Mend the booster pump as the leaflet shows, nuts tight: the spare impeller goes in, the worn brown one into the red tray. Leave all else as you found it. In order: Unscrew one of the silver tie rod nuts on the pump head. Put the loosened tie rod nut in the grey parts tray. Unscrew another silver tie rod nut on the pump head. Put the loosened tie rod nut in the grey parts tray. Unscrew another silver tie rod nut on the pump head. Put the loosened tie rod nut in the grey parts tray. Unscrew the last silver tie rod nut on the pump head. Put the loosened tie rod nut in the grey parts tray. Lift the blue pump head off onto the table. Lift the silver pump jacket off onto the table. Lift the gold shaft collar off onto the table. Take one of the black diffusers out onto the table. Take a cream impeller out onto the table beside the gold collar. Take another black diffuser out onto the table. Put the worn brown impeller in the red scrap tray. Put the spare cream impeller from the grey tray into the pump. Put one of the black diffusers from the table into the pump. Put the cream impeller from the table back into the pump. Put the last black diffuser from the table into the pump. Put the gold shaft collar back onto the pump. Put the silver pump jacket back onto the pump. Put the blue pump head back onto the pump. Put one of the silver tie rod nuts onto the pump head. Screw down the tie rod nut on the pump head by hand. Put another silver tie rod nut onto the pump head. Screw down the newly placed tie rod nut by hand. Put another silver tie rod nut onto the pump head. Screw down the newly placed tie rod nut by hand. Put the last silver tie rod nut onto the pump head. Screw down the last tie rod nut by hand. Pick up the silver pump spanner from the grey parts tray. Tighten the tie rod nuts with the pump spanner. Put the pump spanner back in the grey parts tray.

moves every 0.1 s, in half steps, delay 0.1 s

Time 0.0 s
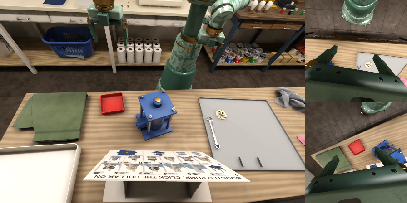C553 R466581383500600499600500495110e505538445 L576607407500600499600500495110e624544462

hold
R500500500500496500500 L517492492
R502500502500488500500 L542484477
R504500502500484500500 L569476464
R504500502500482500460 L584468455
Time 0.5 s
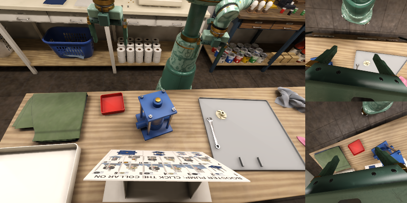C553 R467582383500600499600500504105e505538445 L586603402500600499600500495110e628544461

R502500500500478500460 L591466452
R502500500500474500460 L591466450502500500460
R504502502500468500468 L587466452502500500460e541494473
R504502502500464500500 L584468455500500500460
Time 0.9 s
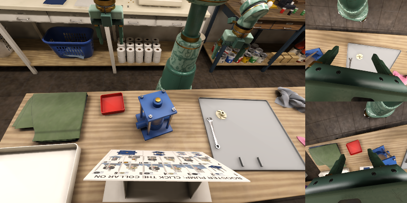C553 R467582383500600499598500521038e503538446 L602596393499600500600501495071e636544457

R504502502500462500500 L570474462500500498460
R506502501500462500500e481504514 L551480474500500498462
R504502504500462500500 L531488485
R502502502500462500500
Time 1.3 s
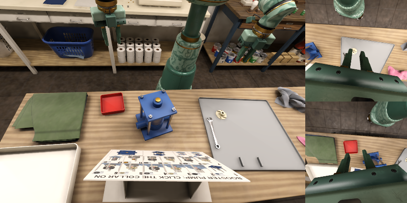C553 R468582384500600499588500547038e500539449 L614592386500600500600500495024e641543454

R504502502500460498500 L502498500
R506502501500460500500
R506502501500462500500
R504500502500462500500
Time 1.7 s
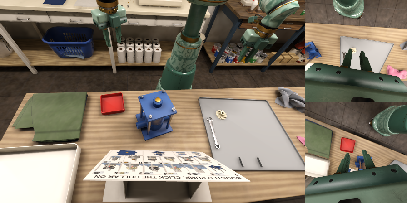C553 R469583384500600499571500570038e497539451 L614592386500600500600500495024e642543454

R504502502500462500500
R504502502500462498500e479498512
R504502504500462498500
R504502504500462500500
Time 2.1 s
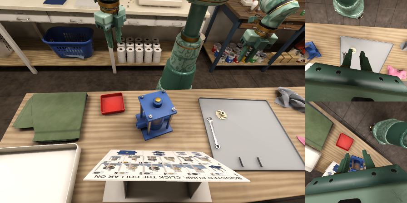C553 R470583384500600499548500587038e493539453 L614592386500600500600500495024e642542454

R506502501500462500500
R506502501500460500500
R504502502500462500500 L500500500
R504502502500462500500e500502502
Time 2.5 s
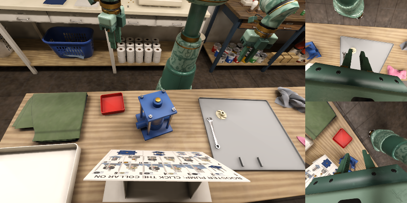C553 R471584384500600500522500598038e491539454 L614592386500600500600500495024e642543454

R504502502500462500500
R506500501500462498500e508502501
R504500502500462500500
R504502502500462500500e502500502
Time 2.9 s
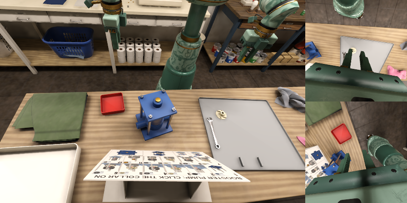C553 R472584384500600499493501600038e492539455 L614592386500600500600500495024e641543454

R504502502500462500500e506502501
R504502502500462498500
R504502502500462500500
R504502502500462500500e504502502
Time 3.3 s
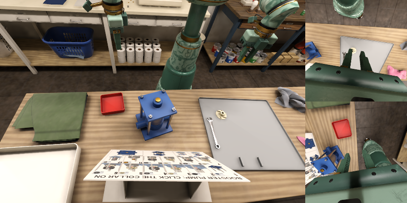C553 R473585385500600500466500594038e491539455 L614592386500600500600500495024e642543454

R506500501500462500500
R506500499500460500500e504502502
R504502502500460500500e508502501
R504502502500462500500
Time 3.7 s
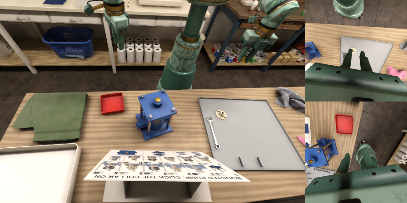C553 R474585385500600500440500580038e492540455 L614592386500600500600500495024e641543454

R506502501500462500500e502500502
R504502502500462500500e506502501
R504502502500462498500
R506502501500462500500
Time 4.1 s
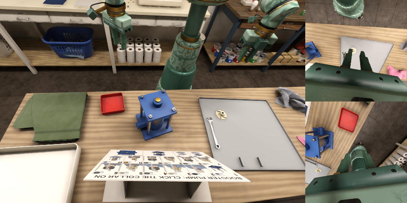C553 R475586385500600500420500560038e493540456 L614592386500600500600500495024e641543454

R504502502500462500500e504502502
R504502502500462500500
R506502501500462498500e506500501
R504500502500462500500e506500501
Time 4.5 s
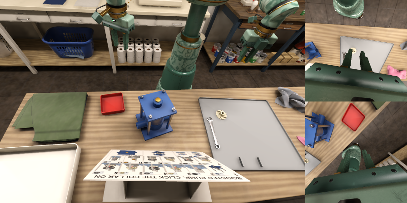C553 R476586385500600500407500536038e493540456 L614592386500600500600500495024e641543454

R504502502500462500500
R504502502500462500500e504502502
R502502502500472500500
R502500502500486500500e508502499
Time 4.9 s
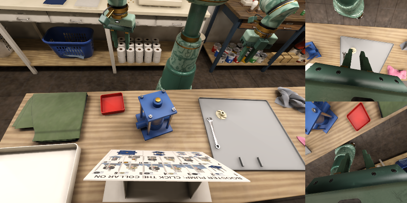C553 R477587385500600500401500511038e494540456 L614592386500600500600500495024e642542454

hold
hold
R502498500500498500500
R502500500500486500500
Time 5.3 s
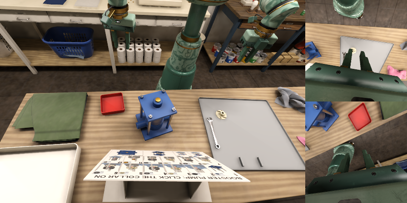C553 R477587385500600500400500508038e494540456 L614592386500600500600500495024e642542454

R504502502500470500500e498500502
R504502502500462500500e504502502
R504502502500462498500
R504502502500462498500e496500502
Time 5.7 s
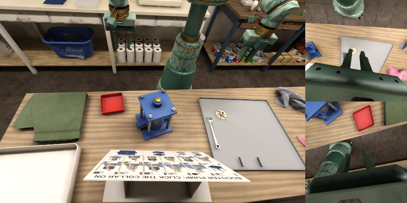C553 R478587385500600499401500484038e494540456 L614592386500600500600500495024e642543454

R504502502500460500500e504502502
R506502501500462500500
R506502501500462500500e502500500
R504502502500462500500e506500499
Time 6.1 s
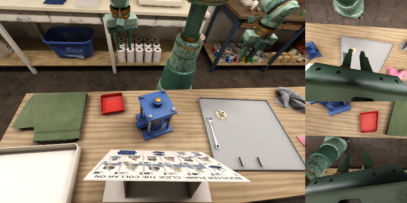C553 R479588385500600500410500457038e494540457 L614592386500600500600500495024e641543454

R504502502500462500500
R504502502500462500500e506502499
R504500502500460500500
R506500501500460498500
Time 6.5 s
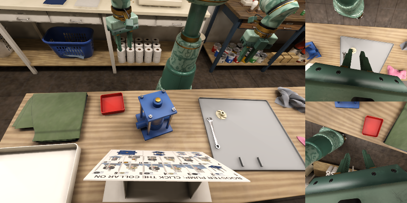C553 R480588386500600500426500433038e495541457 L614592386500600500600500495024e642543454

R504502502500462500500e500500500
R502502502500462500500e510502499
R506502501500462500500
R506502501500462500500e504502500
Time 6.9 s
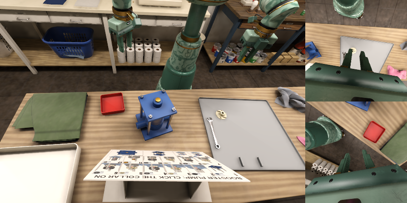C553 R481589386500600499448500415038e495541458 L614592386500600500600500495024e642542454

R504502502500462500500
R504502502500462498500e504500500
R504502502502462500500e510500499
R506502501502462500500
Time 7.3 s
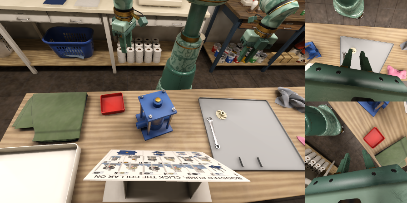C553 R482590386500600500474500403038e496541458 L614592386500600500600500495024e642542454

R506500501500462500500
R504502502500462500500
R504502502500462498500
R504502502500462498500
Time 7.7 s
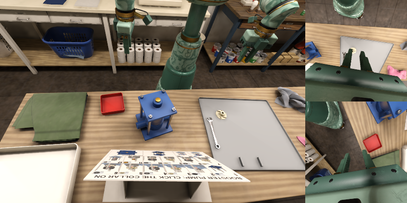C553 R483590386500600500502500400038e493540458 L614592386500600500600500495024e642542454

R504502502500460500500
R504502504500460500500
R504502504500462500500
R506502501500462498500
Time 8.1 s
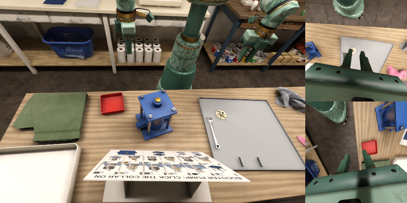C553 R484591386500600500531500405038e490540459 L614592386500600500600500495024e642542454

R504502502500462498500
R504502502500462500500
R504500502500462500500
R506500501500462500500
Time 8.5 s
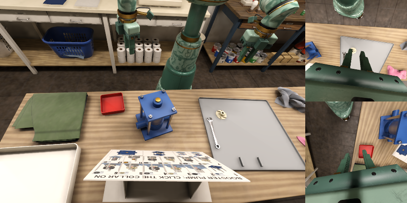C553 R485591387500600500556500417038e486539460 L614592386500600500600500495024e642542454

R504502502500462500500
R504502502502466500500
R506500501500474500500
R506500501500486502500
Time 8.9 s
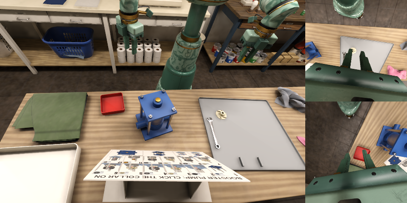C553 R486591387499600500574501433038e483537460 L614592386500600500600500495024e642542454

R506502501500492502500
hold
hold
R502498502500498502500
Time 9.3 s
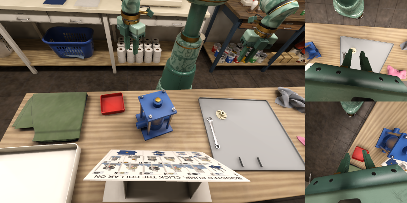C553 R486592387498600500577501436038e482537460 L614592386500600500600500495024e642542454

R504500502498494502500
R504500502
hold
hold
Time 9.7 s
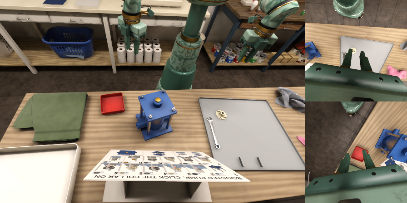C553 R487592387497600499578502438038e481537460 L614592386500600500600500495024e642542454

hold
B501498500
B504491499
B509482498
B514473496
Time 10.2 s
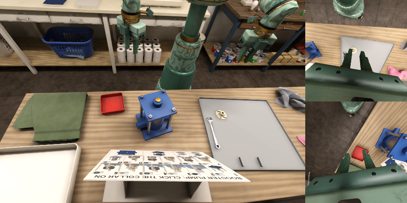C553 R484591386497600499578502438038e478537459 L611592385500600499600500495024e638542452

B518464495
B522456494
B526449493
B528445493
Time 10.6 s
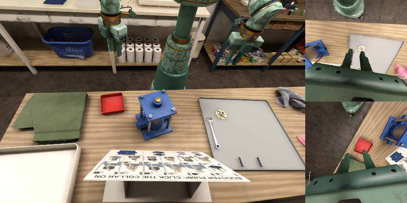C553 R463592379497600499577502436038e459537452 L591592376500600500600500493024e619542442

B529441493
B531439492
B531438492
B530440492
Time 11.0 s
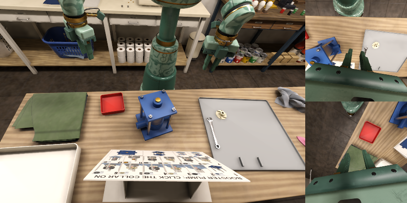C553 R435592370497600499576502435038e433537444 L562592364500600500600500491024e592542430

B528443492
B526448493
B523454494
B519462495
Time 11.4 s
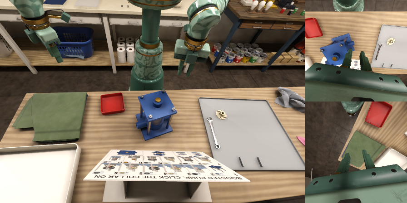C553 R410592363497600499574502433038e409537437 L537592354500600500599500489024e569542420

B515470496
R504498504500500502500 B511479497
B506489499
R506496501
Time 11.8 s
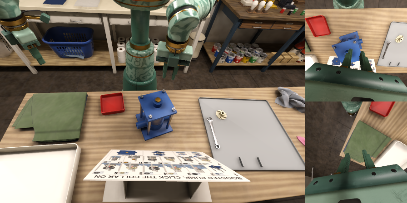C553 R399592360497600500574502432038e399537434 L526592350500600500599500488024e558542415

hold
hold
hold
hold
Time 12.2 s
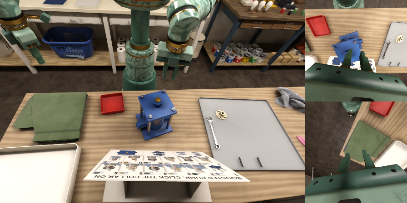C553 R400592360496600500574502432038e399537433 L526592350500600500599500488024e558542415

hold
hold
hold
hold
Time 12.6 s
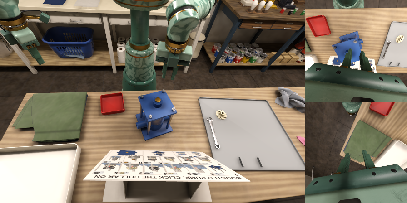C553 R400592360496600500574502432038e399537433 L526592350500600500599500488024e558542415

hold
hold
Le517496492
Le542488477
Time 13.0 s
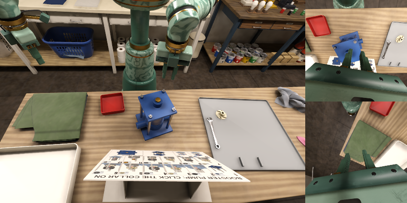C553 R399592360497600500574502432038e399537433 L526592350500600500599500488024e560542415

Le557482468
Le560476461
Le556472460
Le543474467
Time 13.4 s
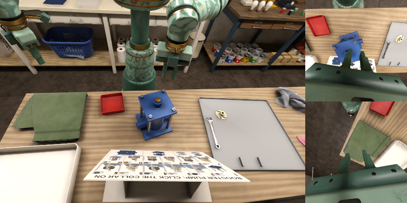C553 R400592360496600500574502432038e399537433 L526592350500600499599500488024e571538407

hold
L502500502
hold
hold
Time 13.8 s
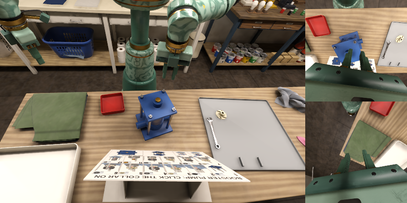C553 R400592360496600500574502432038e399537433 L527592350500600500599500488024e574536405

hold
R500498500 L500498500
Re490506499 Le502508496
Re484512500 L500496500e503516494
Re482520498 Le505526493
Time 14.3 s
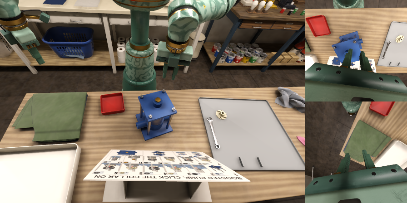C553 R400592360496600499574502432038e398538433 L527592350500600500599500488024e575537405

Re482524498 Le503530494
Re479526496 Le503532492
R502498500e479524494 L500500500e505532489
Re481524494 Le505530489
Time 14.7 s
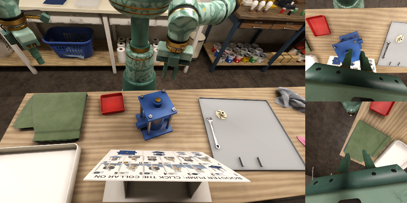C553 R400592360496600499574502432038e394543433 L526592350500600499599500488024e576544404

Re483522494 L500500500e503526490
R500502502e485518496 L500500500e503520490
Re490512497 Le501514494
hold
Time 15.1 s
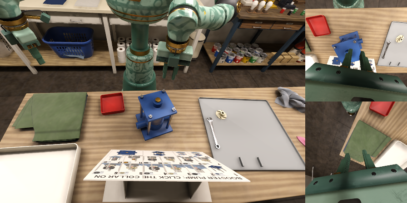C553 R400592360496600499574502432038e391547432 L527592350500600499599500488024e577549402

hold
hold
R502500500
hold
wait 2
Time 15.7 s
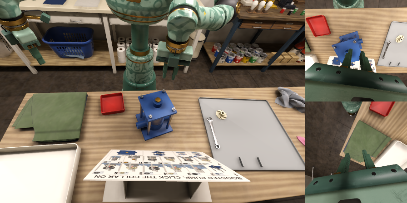C553 R400592360496600499574502432038e391547432 L526592350500600500599500488024e576549402

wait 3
R500498500
Re494506497 L500498500e501506494
R500498500500502502500e487512495 Le505514489
Re485518494 Le507520487
R500500500e483518494 Le506520485
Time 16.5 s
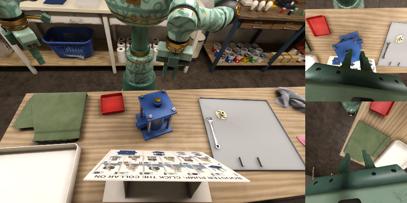C553 R400591360496600499573503432038e389549431 L526592350500600499599500488024e577551400

Re485516496 L500500500e507518487
R502500502500500500500e490512497 Le505512489
hold
hold
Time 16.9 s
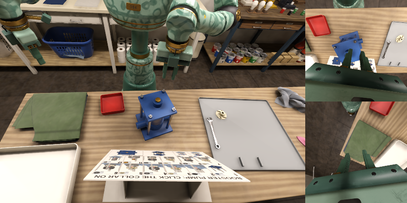C553 R400592360495600499573503432038e386552430 L526592350500600499599500488024e578554398

hold
hold
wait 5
R500498500
Re494506497 L500498500e503506494
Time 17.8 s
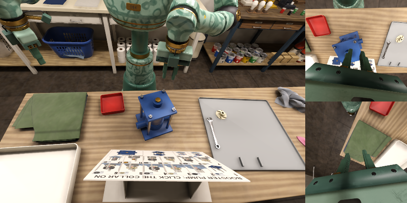C553 R400592360496600499573503432038e387552430 L526592350500600500599500488024e578554398

Re489512495 Le507512487
Re487516493 Le510514483
R500500500e487512495 L502500500e508510485
Re494508497 Le505506491
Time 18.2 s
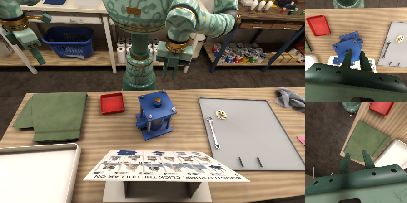C553 R400592360495600499573503432038e384554429 L526592350500600500599500488024e580556396

hold
hold
hold
R502500500498502500500
R501490494494510501500
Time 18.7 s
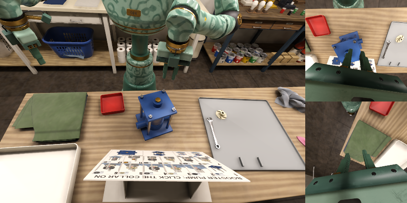C553 R400592360495600499573503432038e384555429 L527592350500600500599500488024e580556395

R500478486490518501500
R500466478486524500500
R499462472484530500500
R499460472482532498500
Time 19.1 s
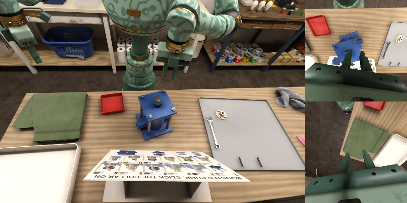C553 R400587356495600492563497422038e385555427 L527592350500600500599500488024e580557395

R499458472481532496500
R499458472481532496500
R499458470481532496500
R499460472481530494500
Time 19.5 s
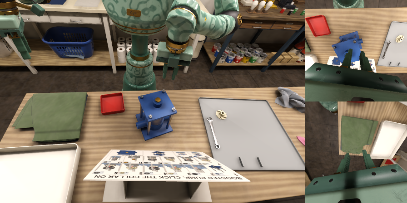C553 R400578350494598480542484411038e388556425 L526592350500600500599500488024e580557395

R499460472483530494500
R499462474483528494500
R499464476485526494500
R500474482487520493500
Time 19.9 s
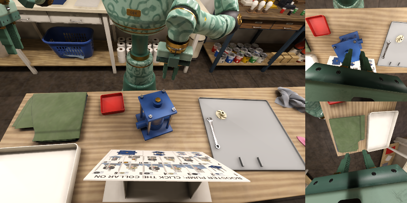C553 R399570345494595469521471407038e391557421 L526592350500600500599500488024e580557395

R501482488491512495500
R500490496496506498500
hold
hold
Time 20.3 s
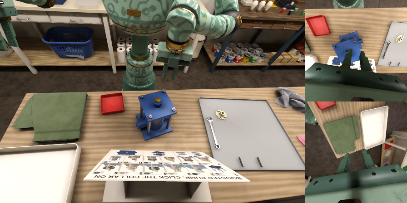C553 R399566342494593465513466407038e392557420 L526592350500600500599500488024e580557395

hold
L500498500
R500504500
R500508500e496506500 Le503502492
R500512500e492510501 Le507506489
R500516500e492514499 Le508506485
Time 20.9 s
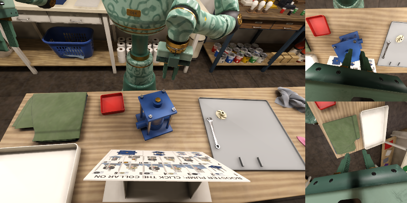C553 R400568342494594465513466407038e392559420 L526592350500600500599500488024e581557394

R500518500e494518501 L500498500e508506483
R500522502e496522500 Le510508481
R500526502e496526500 Le512508479
R500530500e494530501 Le513506474
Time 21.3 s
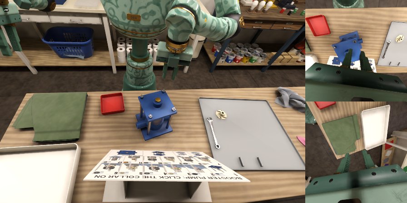C553 R400572342494593465513466407038e391563421 L526592350500600499599500488024e583559390

R500534500e494532501 Le515506472
R500536500e494536501 L500498500e515506470
R500540502e496538500 Le515506470
R500540500e496540500 Le513506470
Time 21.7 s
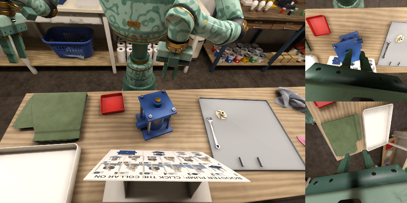C553 R400580342494593465513466407038e390571421 L526592350500600499599500488024e586560385

R500542500e496540500 Le513504470
R500544500e496542500 Le513504470
R500546502e496542502 L500498500e511502471
R500546502e498544502 Le511502471
